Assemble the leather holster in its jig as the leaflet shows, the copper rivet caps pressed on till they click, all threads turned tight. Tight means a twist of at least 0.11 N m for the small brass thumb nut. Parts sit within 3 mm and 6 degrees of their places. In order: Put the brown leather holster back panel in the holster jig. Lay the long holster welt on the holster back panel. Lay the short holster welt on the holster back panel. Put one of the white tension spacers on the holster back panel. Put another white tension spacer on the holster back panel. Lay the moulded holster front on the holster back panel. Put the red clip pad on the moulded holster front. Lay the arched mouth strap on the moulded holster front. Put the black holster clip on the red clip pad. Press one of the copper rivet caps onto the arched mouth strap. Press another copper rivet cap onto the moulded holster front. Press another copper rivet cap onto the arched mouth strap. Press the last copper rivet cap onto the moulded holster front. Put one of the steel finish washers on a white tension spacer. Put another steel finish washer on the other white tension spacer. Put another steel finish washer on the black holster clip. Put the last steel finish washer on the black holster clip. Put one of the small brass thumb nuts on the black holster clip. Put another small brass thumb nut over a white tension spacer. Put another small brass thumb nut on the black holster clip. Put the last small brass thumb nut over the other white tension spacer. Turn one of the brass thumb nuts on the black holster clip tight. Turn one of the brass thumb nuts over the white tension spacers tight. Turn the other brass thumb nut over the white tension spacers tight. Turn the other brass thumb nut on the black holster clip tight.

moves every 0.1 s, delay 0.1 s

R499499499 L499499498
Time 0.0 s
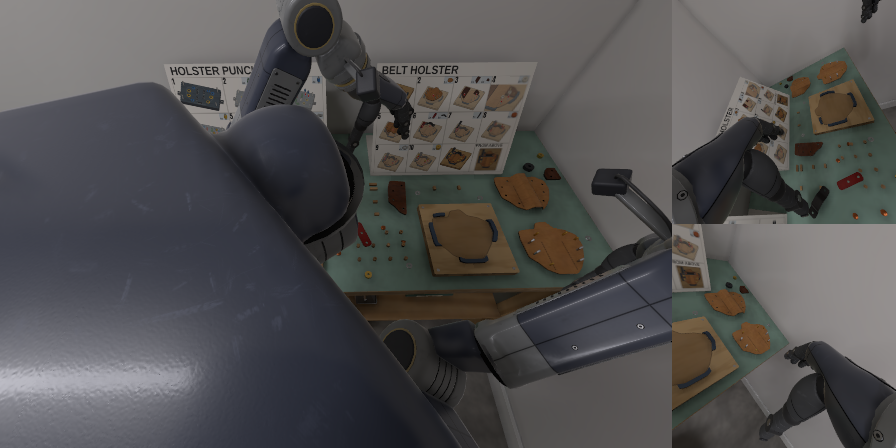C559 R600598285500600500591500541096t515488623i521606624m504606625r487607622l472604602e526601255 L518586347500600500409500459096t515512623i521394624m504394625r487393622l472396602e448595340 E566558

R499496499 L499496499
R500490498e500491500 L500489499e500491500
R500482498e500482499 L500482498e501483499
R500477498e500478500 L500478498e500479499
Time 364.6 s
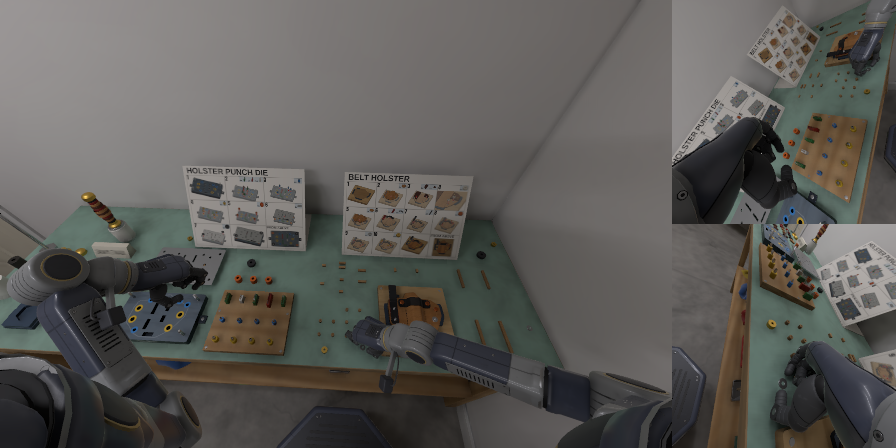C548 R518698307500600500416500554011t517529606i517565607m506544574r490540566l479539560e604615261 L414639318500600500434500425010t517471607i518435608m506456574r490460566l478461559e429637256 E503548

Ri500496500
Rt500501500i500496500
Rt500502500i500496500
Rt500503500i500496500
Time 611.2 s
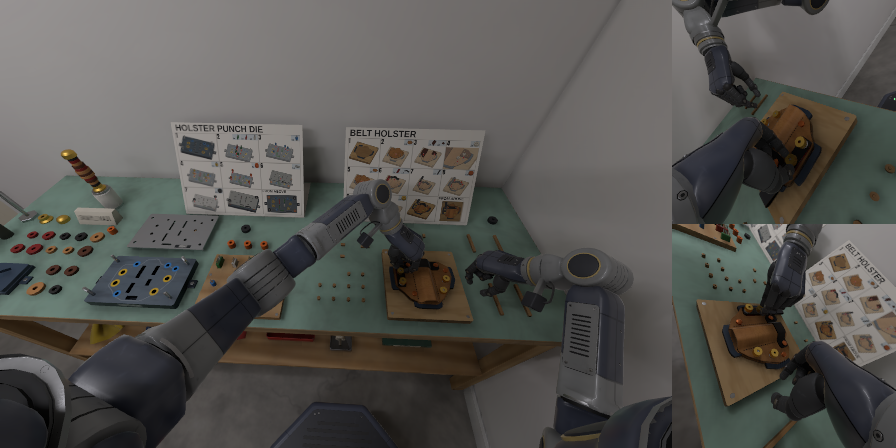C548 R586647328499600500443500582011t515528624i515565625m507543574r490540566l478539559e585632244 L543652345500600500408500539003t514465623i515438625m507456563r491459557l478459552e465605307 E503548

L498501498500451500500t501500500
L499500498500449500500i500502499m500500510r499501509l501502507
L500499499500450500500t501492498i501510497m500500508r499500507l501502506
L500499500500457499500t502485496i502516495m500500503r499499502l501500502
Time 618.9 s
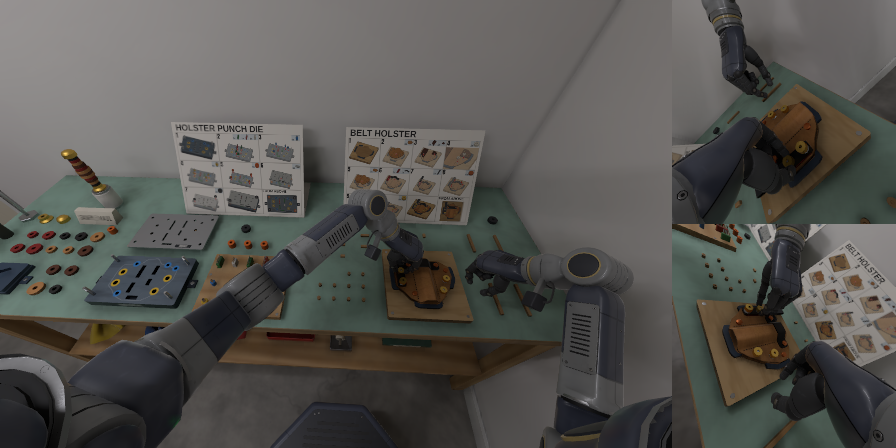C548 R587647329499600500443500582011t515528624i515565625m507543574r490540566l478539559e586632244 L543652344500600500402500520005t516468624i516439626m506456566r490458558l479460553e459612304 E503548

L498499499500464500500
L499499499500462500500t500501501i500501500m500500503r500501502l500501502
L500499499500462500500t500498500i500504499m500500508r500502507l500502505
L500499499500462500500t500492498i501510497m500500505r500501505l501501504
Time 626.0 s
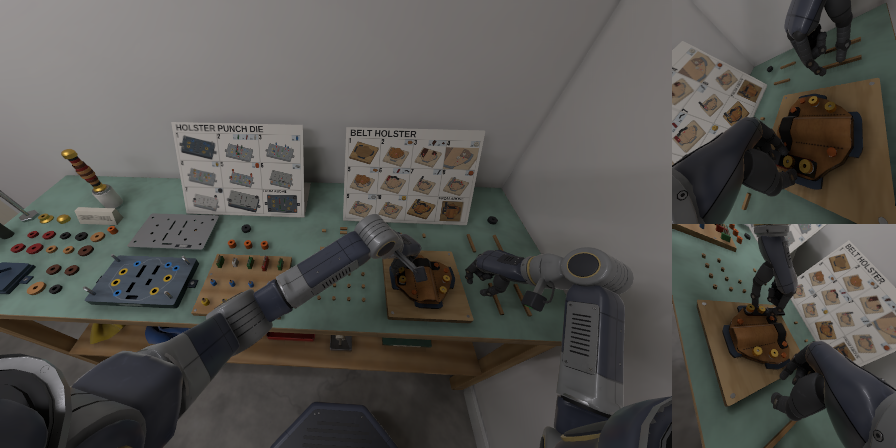C548 R587647329499600500443500582011t515528624i515565625m507543574r490540566l478539559e586632245 L543652345500600500421500439011t515472625i515434625m507456574r490460566l479461560e454621296 E503548

Li500502500
Lt501492498i501507498m500500499r500500499l500500499
Lt501485495i502513496m500500497r500500497l500500497
Lt501483494i502515495l501500497
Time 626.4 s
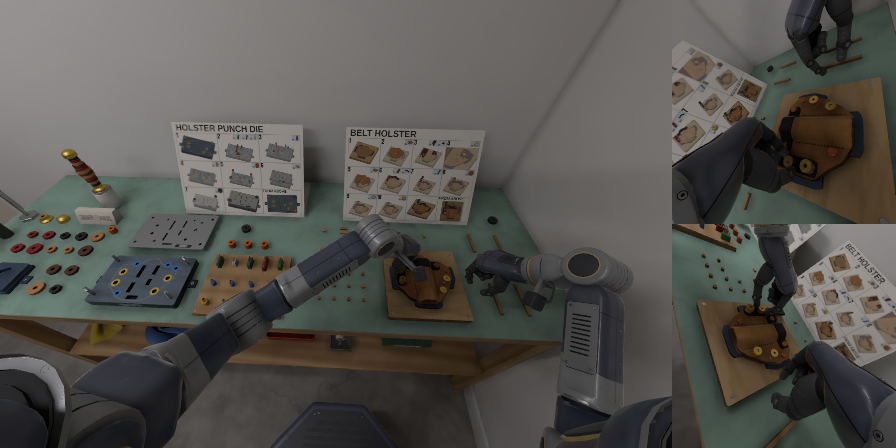C548 R587647329499600500443500582011t515528624i515565625m507543574r490540566l478539559e586631245 L543652345500600500421500439004t515467624i516439625m507456573r490460565l479461559e454621296 E503548

Lt501485495i502512496m500500497r500500497
L500499499500510500500m500500497r500500497l501499497
L500499499500525500500m500500497
L499499500500533500500t502487495i502511496m500500497r500500497l500500498
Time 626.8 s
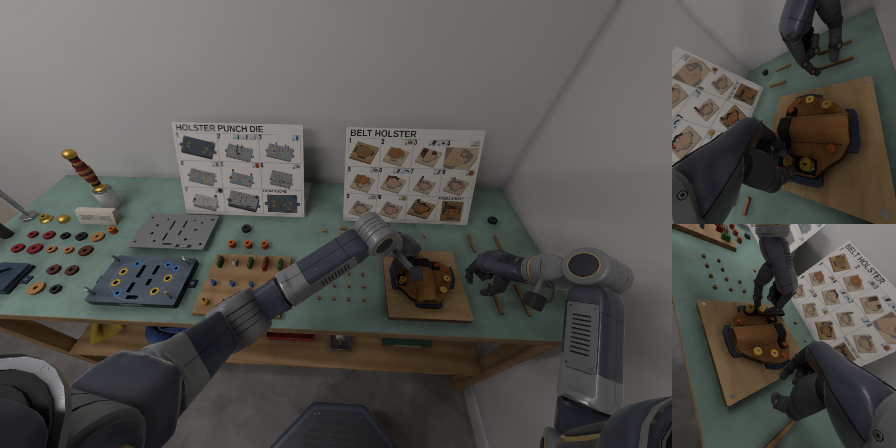C548 R587647329499600500443500582011t515528624i515565625m507543574r490540566l478539559e586631245 L543652345500600500414500449003t516466624i516440624m507456569r490460561l479461555e454621297 E503548

L499499500500536500500t500488496i502510497m500500497r500500497l500500498
L499499499500537500500
L500500498500536500500t495487496i502512496m500500497r500499498l500499498
L500499497500527499500m500500497
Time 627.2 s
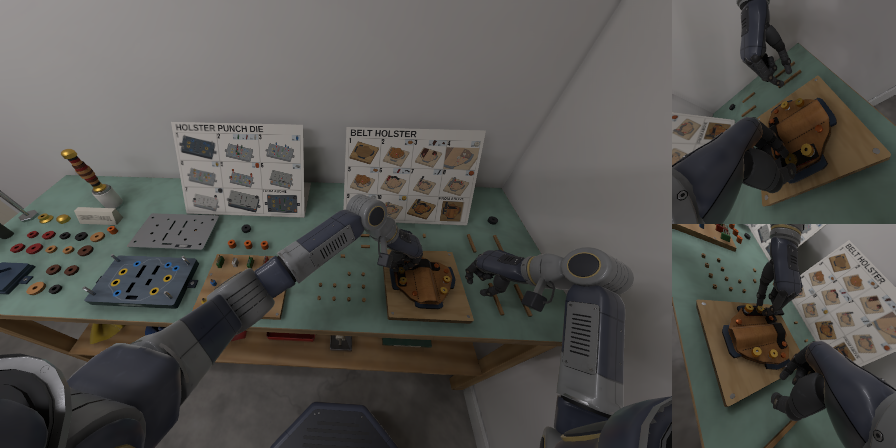C548 R587647329500600500443500582011t515528624i515565625m507543574r490540566l478539559e586631244 L543652345499600500400499501002t517465623i516440625m507456566r490460558l479460553e455614303 E503548

Lt497494498i501506498r500499498l500499499
Lt500494498i501506498m500499498r499499499l500499499
Lt503497499i501505498
Lt503496499r500499499
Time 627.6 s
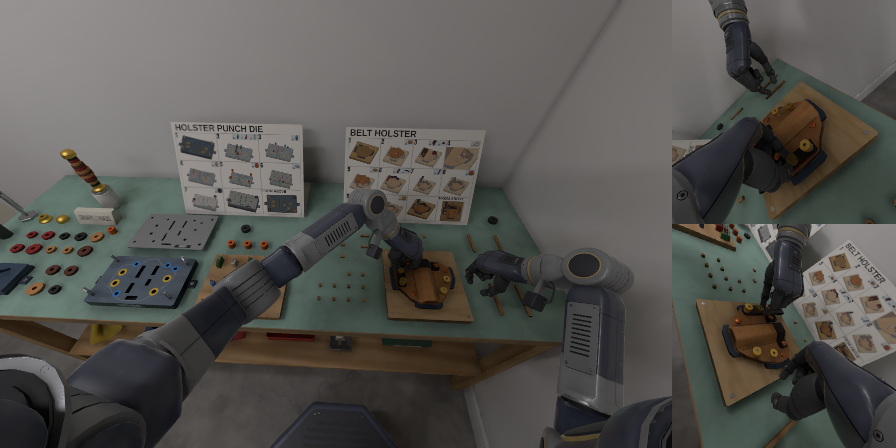C548 R587647328499600500443500582011t515528624i515565625m507543574r490540566l478539559e586631244 L543652345500600500402500518000t513463623i516441624m507455563r490459557l478459551e458610305 E503548

Lt503497499r500498499l500499500
Lt503496499i501506498r500499499
Lt501498499i500503499
L498499497500499500500t499500500i500499500r500501501l500501500
L498499496500497500500t500502500i500498500
L498500496500496500500t501500500i500500499
L498500497500485501500t501501500i500499500
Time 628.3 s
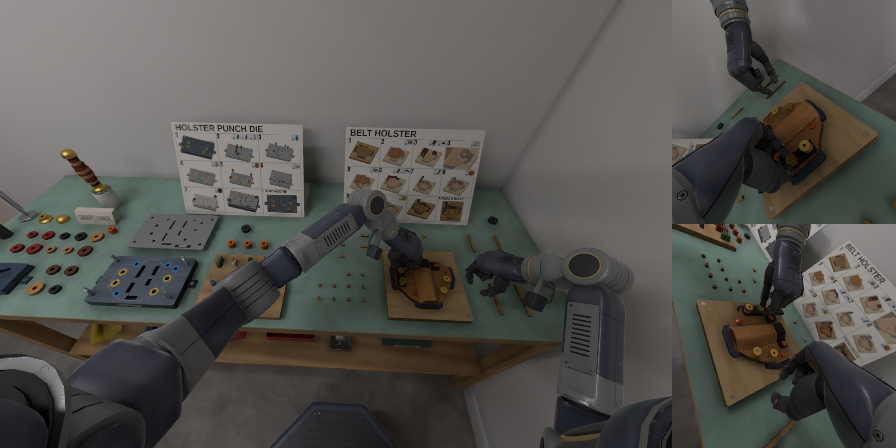C548 R587647328499600500443500582011t515528624i515565625m507543574r490540566l478539559e586632244 L543652345501600500401501516003t512465623i516439624m507455562r490458557l478459551e457611305 E503548

L498501497500469501500t502502500i500499500
L498500497500460500500i500499500
L499499498500458499500i500499500
L499499499501469499500
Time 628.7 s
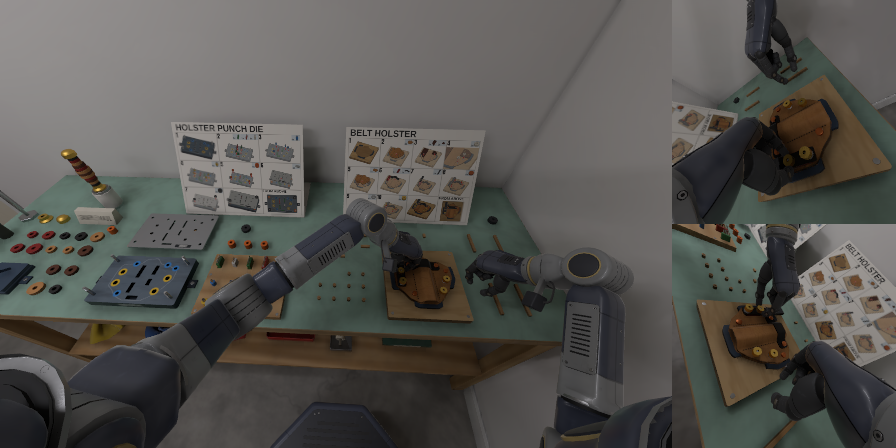C548 R587647329499600500443500582011t515528624i515565625m507543574r490540566l478539559e586631244 L543652344499600499403499477006t513467623i516437624m507455562r490458557l478459551e453617300 E503548

L500499499501486500500e499502497
Li500501500
L499499500t500499500i500502500
Lt500498500
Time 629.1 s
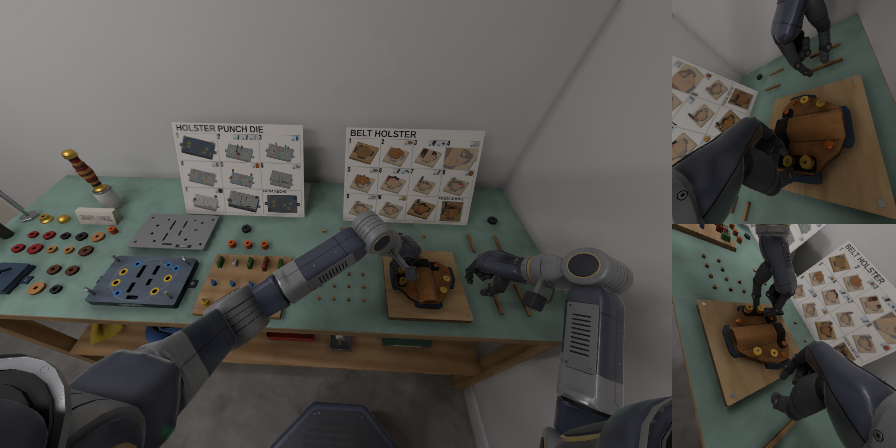C548 R587647329499600500443500582011t515528624i515565625m507543574r490540566l478539559e586632245 L543653344500600500413500451007t513469623i516437624m507455562r490458557l478459551e453620298 E503548

hold
Lt500497499
hold
Lt502500500i500497501m500501503r500501502l501501502
Lt502501501i500498501m499501512r500502509l501502508
L500499498t502494499i501505499m499501510r500501507l501502507
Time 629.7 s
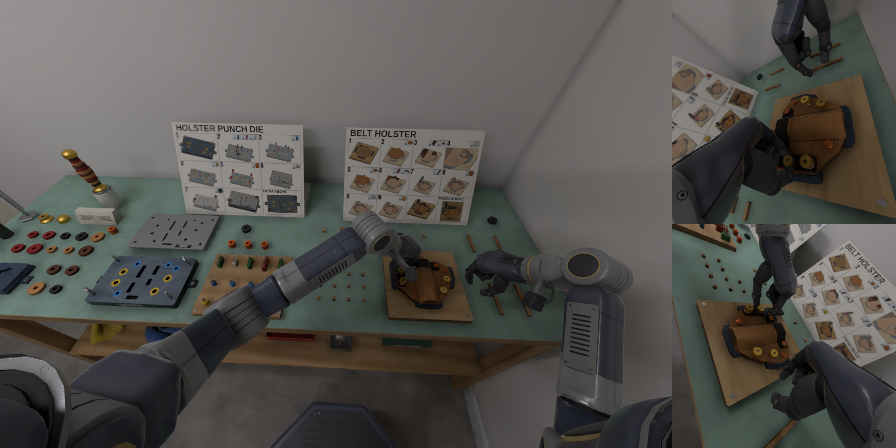C548 R587647329499600500443500582011t515528624i515565625m507543574r490540566l478539559e586632245 L543652344500600500413500451007t514468623i516437625m507456564r490459558l478460552e453620298 E503548

Lt502486496i502514496m500500503r500499502l501500502
Lt502482494i502517494m500500497r500500497l501499497
Lt502489497i501509497r500500497
Lt501493499i501505499m500500497r500500497l500500498
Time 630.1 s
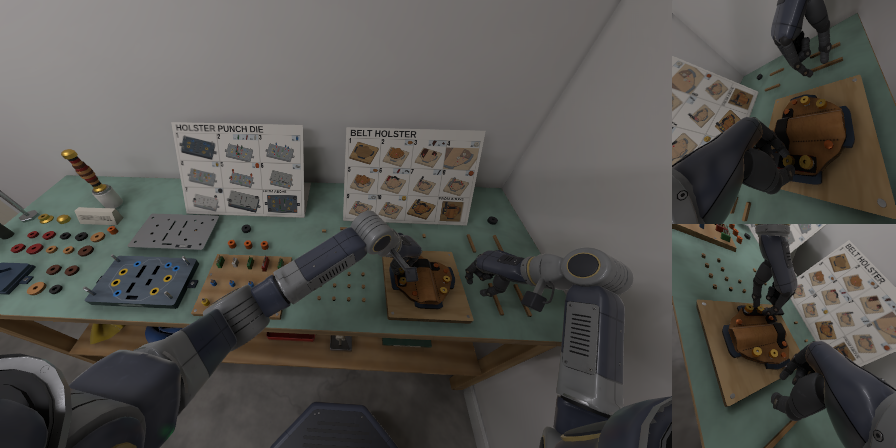C548 R587647329499600500443500582011t515528624i515565625m507543574r490540566l478539559e586632244 L543652344500600500413500451003t515466623i516440624m506457569r490460562l479460555e453620297 E503548

Lm500500497r500500497l500500498
Lt501493498m500500497l500500498
Li500505498m500500497r500499497l500499498
Lt501495498i500504498
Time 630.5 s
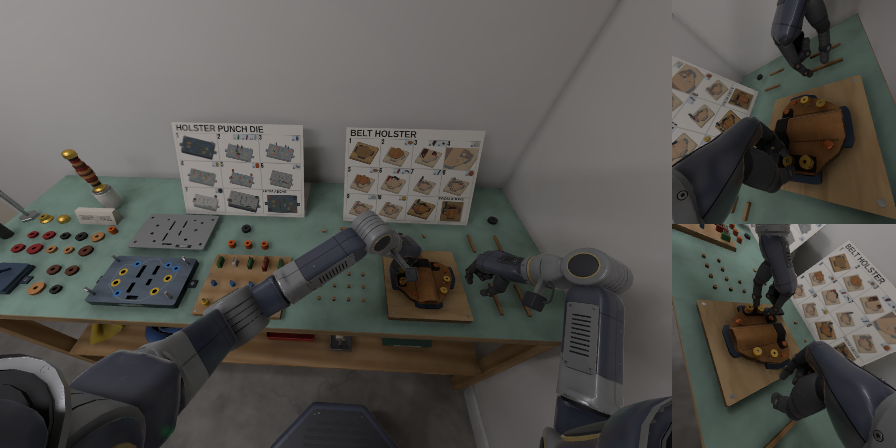C548 R587647329499600500443500582011t515528624i515565625m507543574r490540566l478539559e586632245 L543652344500600500413500451004t515467624i516439625m507456565r490459558l479460553e453620297 E503548

Li500503499m500499498l500499499
Li501504499m500499499r499499500
Lt501493498i501505499r499498500
L500499499r500499499
Li501506498m500499499r500499499l500499499
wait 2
L500499499500512500500
L500499499500521500500
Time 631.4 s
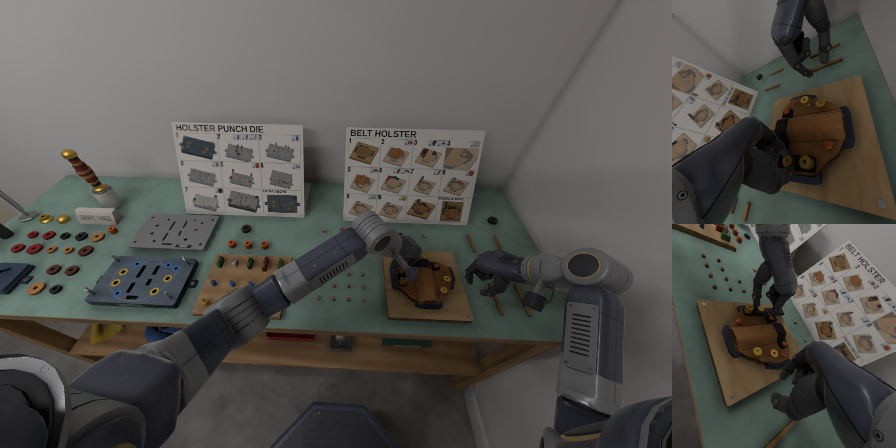C548 R587647329499600500443500582011t515528624i515565625m507543574r490540566l478539559e586632244 L543652344500600500413500451005t514467624i516439624m507455563r490457556l478458551e453620297 E503548

L499499499500515499500t501492498
hold
Li501507498
Lt500490497i501509497
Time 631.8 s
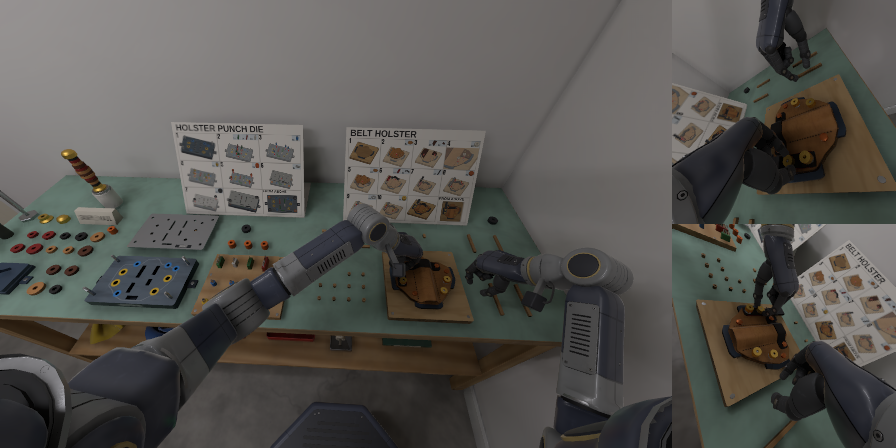C548 R587647329499600500443500582011t515528624i515565625m507543574r490540566l478539559e586632244 L543652344500600500405500470005t516467624i516438624m507455563r490457556l478458551e453618299 E503548

L500499498500502500500t500487496i502512496
L500499498500510500500t500485495i502514495
L499499498500517500500t501483494i503516495
L499499499500512500500t501482494i503517494
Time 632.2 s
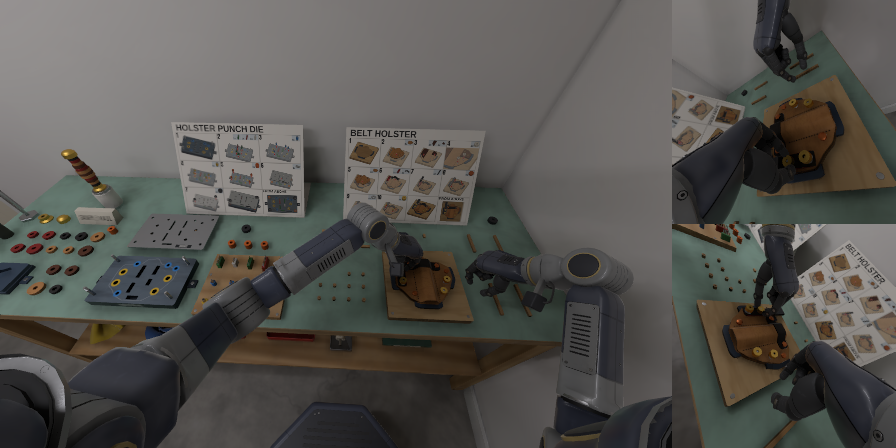C548 R587647329499600500443500582011t515528624i515565625m507543574r490540566l478539559e586632244 L543652344500600500403500476005t516466624i516439624m507455563r490457556l478458551e453617300 E503548

L499499498500504500500t500488497i502511497
L499499498t499490497i501509497
Lt499492498i501507498
Lt499494498i501506499
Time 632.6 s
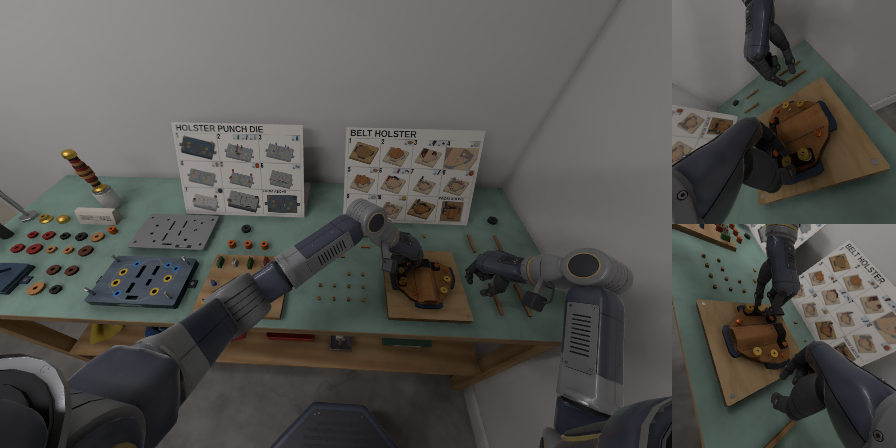C548 R587647329499600500443500582011t515528624i515565625m507543574r490540566l478539559e586632244 L543652344500600500401500487004t515466624i516439625m507455563r490457556l478458551e453616302 E503548

Li501505499
hold
L499500500t499494498l501500501
Lt499495499i500504499m500501501r500500501
Lm500501502l501501501
Ll500501501
hold
L499500500500506500500t499496499m500500501r500501501
L499500500500515500500i501503499
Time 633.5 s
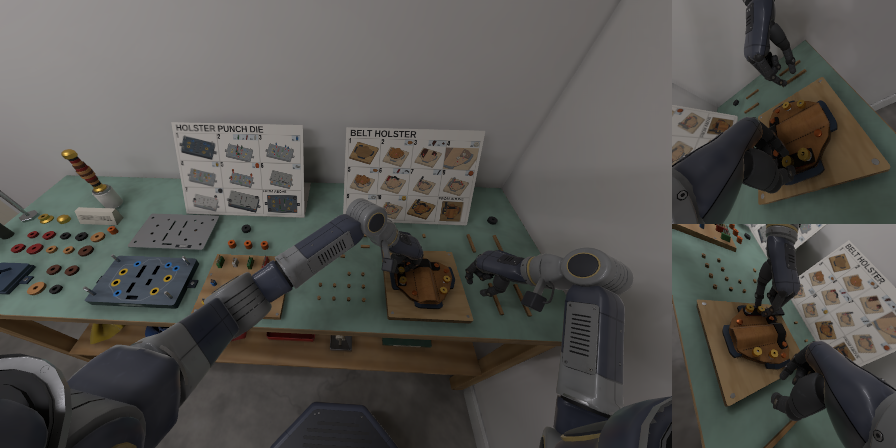C548 R587647329499600500443500582011t515528624i515565625m507543574r490540566l478539559e586632245 L543652344500600500401500487005t515467624i515438625m507456564r490457557l478459552e453616302 E503548

L499499500500515500500t499495499i501504499m500500501l501500501
L499499499500508500500t499497499i500503499
Lt499495499i500504499m500500501
Lr500500501
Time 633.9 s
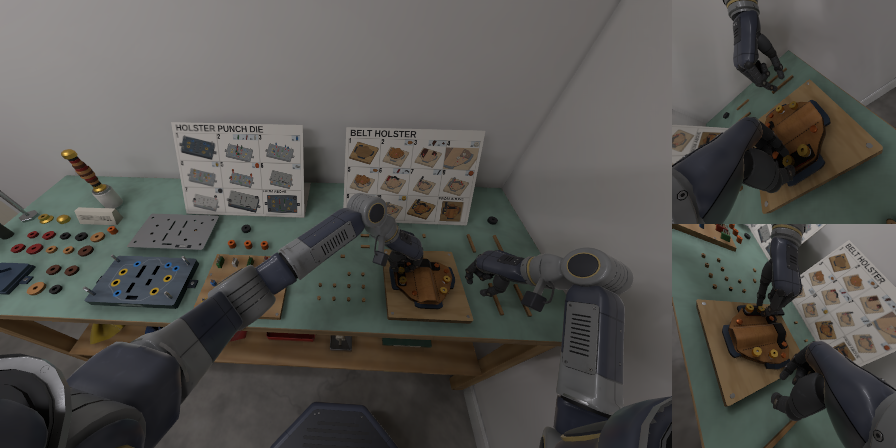C548 R587647329499600500443500582011t515528624i515565625m507543574r490540566l478539559e586632244 L543652344500600500400500504004t514467624i516438625m507456565r490458558l479459553e455613304 E503548

hold
hold
L499500499500509500500t500497499m500500501l500501501
L499500499500518500500m500500502
L499499499500513499500r500501501
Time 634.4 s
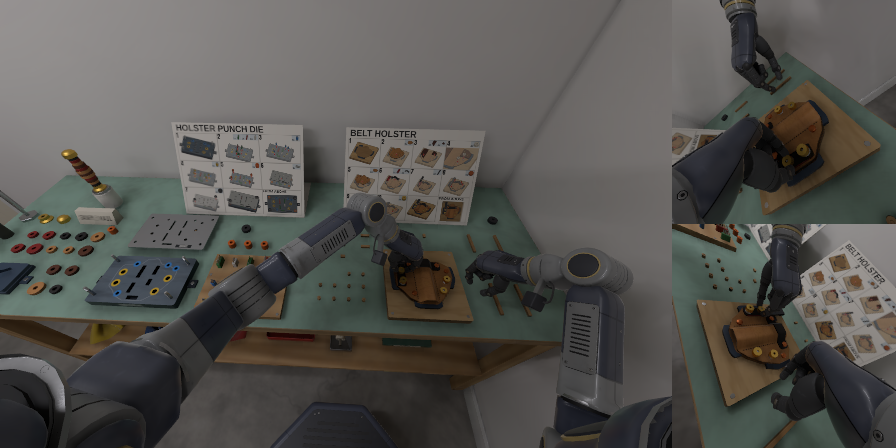C548 R587647329499600500443500582011t515528624i515565625m507543574r490540566l478539559e586632245 L543652344500600500401500510004t514466624i515438625m507456566r490458559l479459553e456612305 E503548

hold
hold
hold
hold
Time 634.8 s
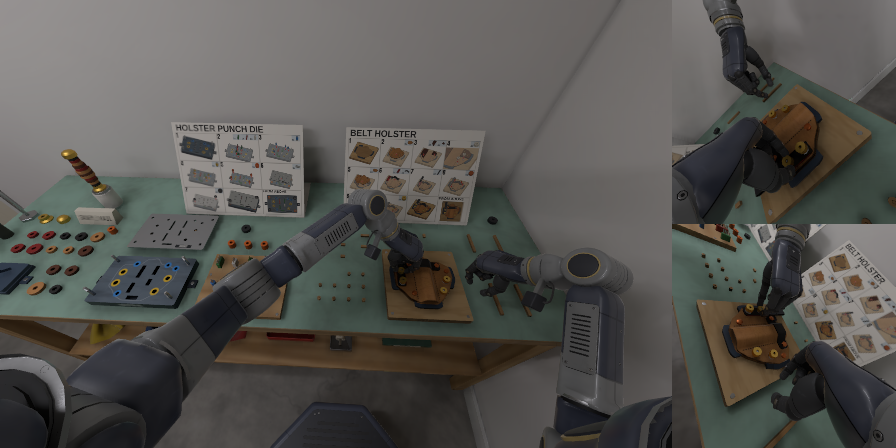C548 R587647329499600500443500582011t515528624i515565625m507543574r490540566l478539559e586632244 L543652344501600500402501521004t515467624i515438625m507456567r490459560l478460554e458610306 E503548

Lt499498500i500502500
L499500499500495501500t500501500i500501500
L499500499500477501500t500502500i500499500
L499500499500459500500t500503500i500497500e486526479
L499499499501452500500
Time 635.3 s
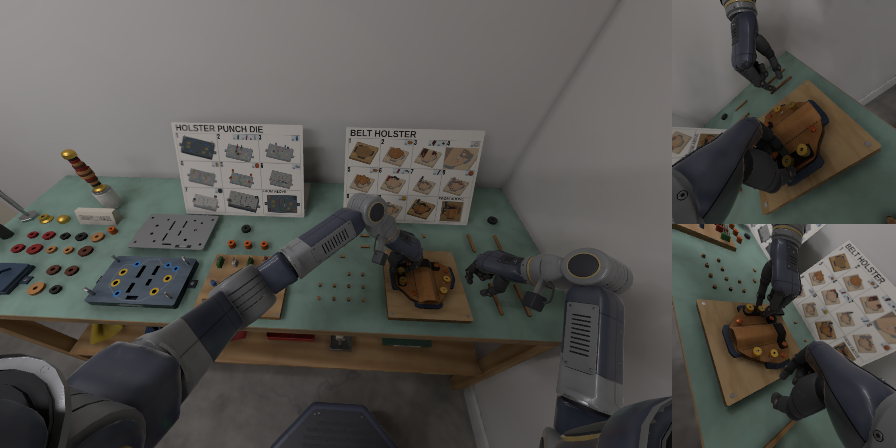C548 R587647329499600500443500582011t515528624i515565625m507543574r490540566l478539559e585632244 L543653344499600499400499497007t514468624i515437625m507456567r490459560l478460554e456613304 E503548

L499499499501451500500
L500499499501466499500t500502500r500500501
L500499499500486500500i500501500m500500502r500500502l500500502
L499499500500497500500
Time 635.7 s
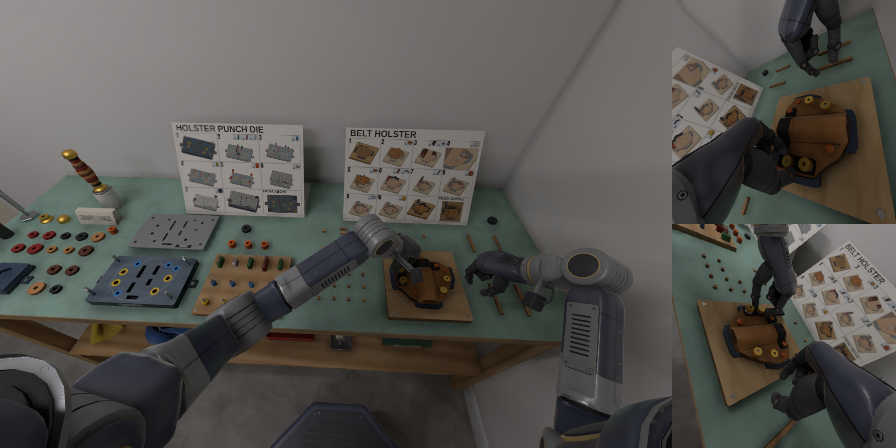C548 R587647329499600500443500582011t515528624i515565625m507543574r490540566l478539559e586632245 L543652344501600500418500442010t514471624i515434625m507456568r490459561l478460554e454622296 E503548

Lt501498500i500502500m499500506r500501505l501501505
Lt501497499i500503499
Lt501490498i501509498m500500502r500500501l500500501
Lt501484495i502516495m500500497r500500497l500500498
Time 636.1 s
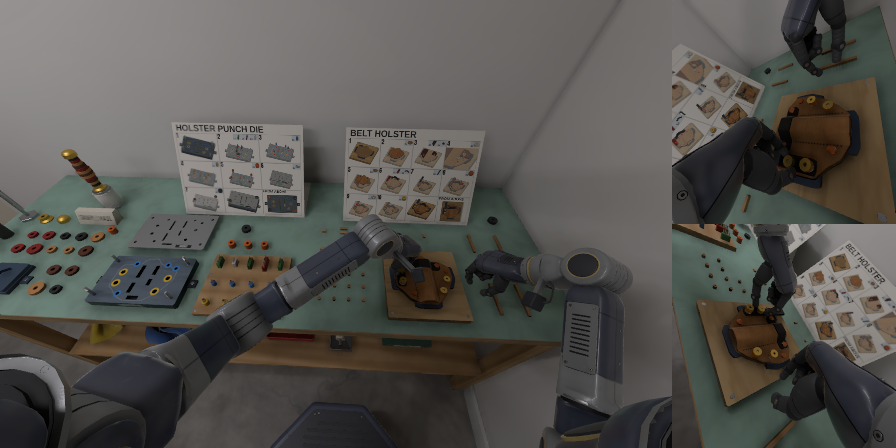C548 R587647329500600500443500582011t515528624i515565625m507543574r490540566l478539559e586632245 L543652344501600500419500442007t515469624i516437625m506456573r490460565l479461559e454622295 E503548

Lt502482494i503517494
Lm500500497r500500497l501499497
Lt502483494i503516494m500500497r500500497
Lm500500497l501499498
L499500498500501500500m500500497r500500497l500500498
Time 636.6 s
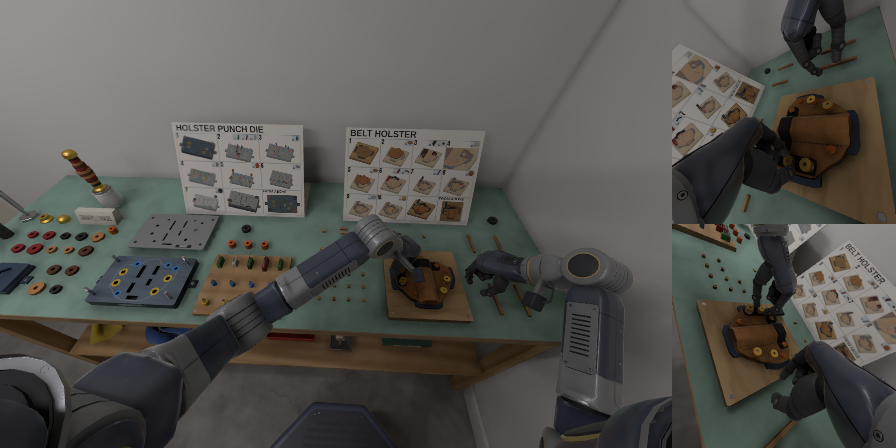C548 R587647329499600500443500582011t515528624i515565625m507543574r490540566l478539559e586632244 L543652344500600500419500442003t515466623i517440625m506456569r490460561l479460555e454622295 E503548

L499500498500515501500t502485495i502515495m500500497l500500498
L499500499500535501500i502514495m500500497r500499497l500500498
L499500499500546500500t501486496i501514495m500500497l500499498
L499500498499549499500t498487496i501513495m500499498
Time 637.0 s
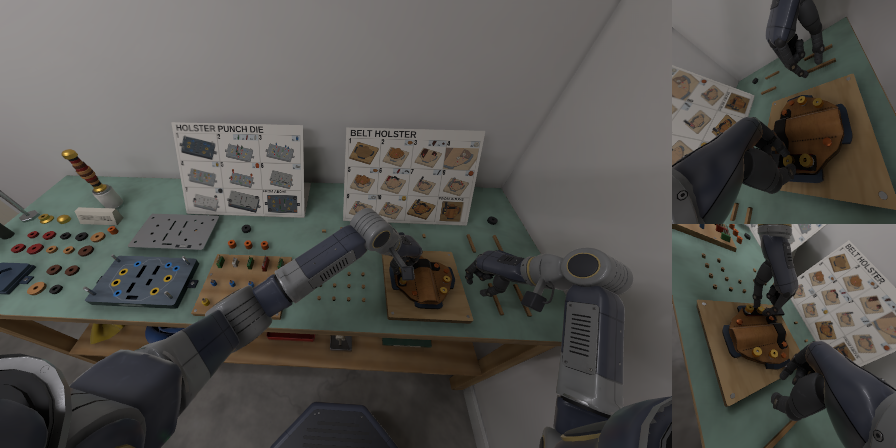C548 R587647329499600500443500582011t515528624i515565625m507543574r490540566l478539559e586632245 L543652344499600500407499465003t517466624i516439625m506456565r491460558l479460553e454619298 E503548

L499500498499549500500t496489497i502513496r499499499l500499499
L499500499500547500500t494490497i502513496m500499499
L499499500500540499500r499498499
L499499499500522499500t495492497i502511496
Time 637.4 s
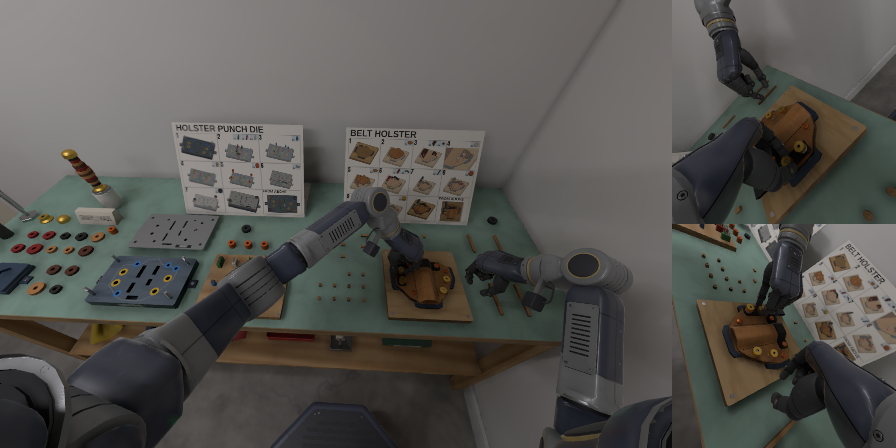C548 R587647329500600500443500582011t515528624i515565625m507543574r490540566l478539559e586632245 L543653344499600500407499536003t519465624i515439625m506455563r490458556l478459551e462607307 E503548

L499499499t495493497i501510497
Li502509497
hold
Lt496495499i501507498
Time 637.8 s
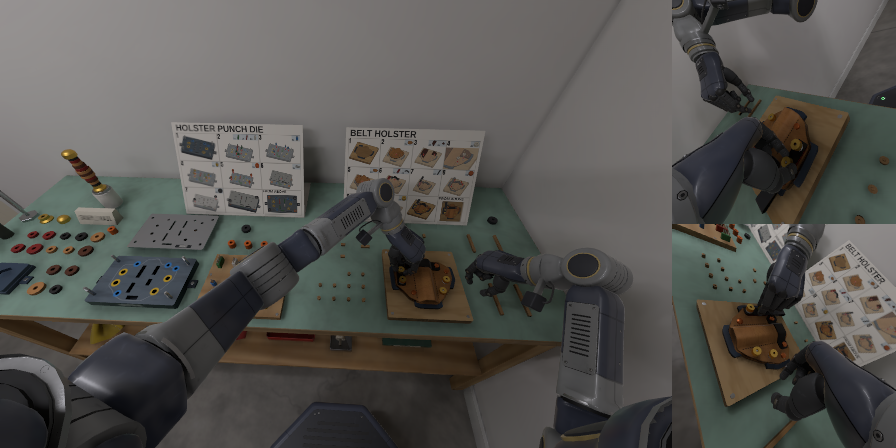C548 R587647329500600500443500582011t515528624i515565625m507543574r490540566l478539559e586632244 L543653344500600500415500553004t518466624i515439625m506455563r490457556l478458551e467602309 E503548

L499499500500499500500t499499500i500502500
L499500501500493500500t500501500i500499500
L499500501501477500500t500502500i500497500
L499500500501462500500
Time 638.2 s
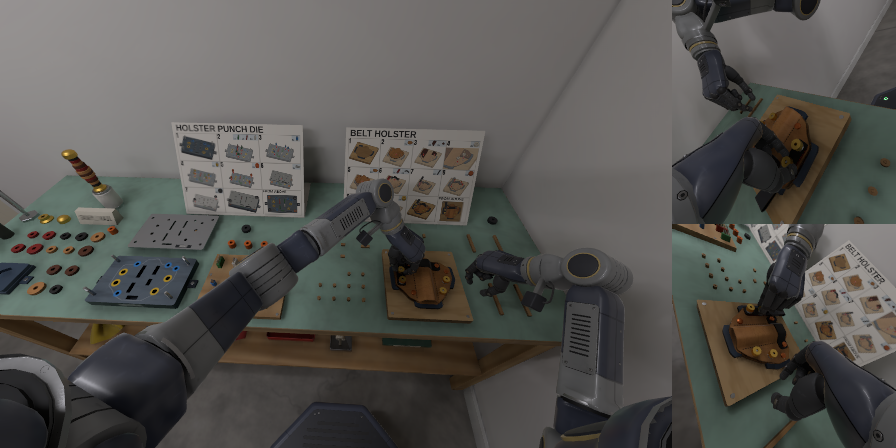C548 R587647329499600500443500582011t515528624i515565625m507543574r490540566l478539559e586632245 L543653344500600500413500549005t518467624i515438625m506455562r490457556l478458551e466603309 E503548

L499499498500455500500i500499500
L499498498500453500500
L499499498500452500500t499502500m500501503r500501502l500501502
L500499499500452499500m500501504r500501504
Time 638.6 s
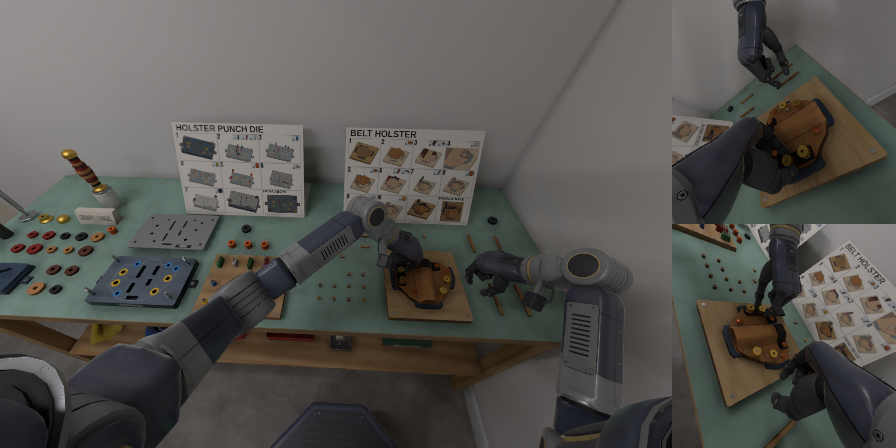C548 R587647329499600500443500582011t515528624i515565625m507543574r490540566l478539559e586632244 L543653344499600500401499487008t518468624i515436625m506455562r490457556l478458551e455616301 E503548

L500499499500467499500m500501503r500502502
L499500499500486500500m500500502r500500502l500500502
L499500500t499501500m500501503r500501503l501501504
Lt498500500m500500508r500501507l501502506
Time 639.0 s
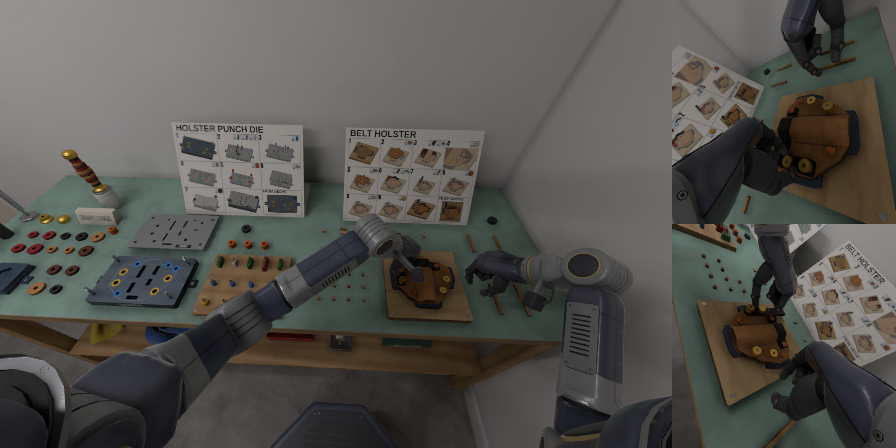C548 R587647329499600500443500582011t515528624i515565625m507543574r490540566l478539559e586632245 L543652345500600500419500442009t517470624i516435625m507456566r490459559l478459554e454622296 E503548

Lt498499500i500502500
Lt499492498i501508498m500500503r500500502l500500501
Lt501485496i502515495m500500497r500500497l501499498
Lt502482494i503517493
